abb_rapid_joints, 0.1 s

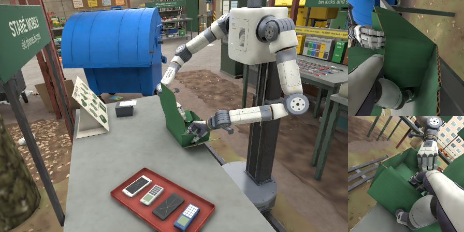R joints 52 33 -92 66 136 -53 -108, 462 -86 839, -8 30 -95, -25 92 31, 60, tips 16 28 124, 19 104 123, 3 103 124, -13 98 121, -27 92 108. L joints -3 29 -24 96 65 -37 -108, 476 150 832, 69 -6 -73, 9 100 0, 0, tips 15 -37 124, 21 -49 125, 4 -48 124, -13 -48 121, -27 -49 110. Torso joints 850. Base. Camera 866 1116 1499, -26 -85 -45, -94 32 -6
T_ROB_R: MoveAbsJ [52.4,33.0,-91.9,65.9,136.0,-53.4,-107.6], vmax, fine, tool0;
T_ROB_R: g_MoveTo 60.2;
T_ROB_R: Set_thumb [16.0,28.1,123.7];
T_ROB_R: Set_index [18.9,103.7,123.1];
T_ROB_R: Set_middle [2.9,103.1,124.4];
T_ROB_R: Set_ring [-13.2,98.2,121.0];
T_ROB_R: Set_little [-27.1,92.1,108.1];
T_ROB_L: MoveAbsJ [-2.6,29.5,-24.2,96.0,65.2,-37.3,-108.4], vmax, fine, tool0;
T_ROB_L: g_MoveTo 0.0;
T_ROB_L: Set_thumb [15.3,-36.6,124.1];
T_ROB_L: Set_index [21.5,-48.8,125.1];
T_ROB_L: Set_middle [3.9,-48.4,124.2];
T_ROB_L: Set_ring [-12.7,-48.4,121.0];
T_ROB_L: Set_little [-27.2,-49.3,109.6];
Set_torso [850.4];
Set_base [0.0,0.0,0.0];

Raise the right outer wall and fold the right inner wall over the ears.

T_ROB_R: MoveAbsJ [53.3,33.3,-94.0,66.6,134.4,-52.0,-106.5], vmax, fine, tool0;
T_ROB_R: g_MoveTo 45.4;
T_ROB_R: Set_thumb [15.9,29.1,123.5];
T_ROB_R: Set_index [21.0,89.9,125.9];
T_ROB_R: Set_middle [4.2,97.7,125.3];
T_ROB_R: Set_ring [-12.9,95.5,121.9];
T_ROB_R: Set_little [-27.3,93.4,108.0];
T_ROB_L: MoveAbsJ [-2.4,29.4,-24.3,95.5,65.5,-37.2,-108.8], vmax, fine, tool0;
T_ROB_L: Set_thumb [18.9,-61.9,113.3];
T_ROB_L: Set_index [19.3,-33.3,117.9];
T_ROB_L: Set_middle [5.0,-39.3,118.5];
T_ROB_L: Set_ring [-12.4,-46.7,120.2];
T_ROB_L: Set_little [-27.1,-49.2,109.7];
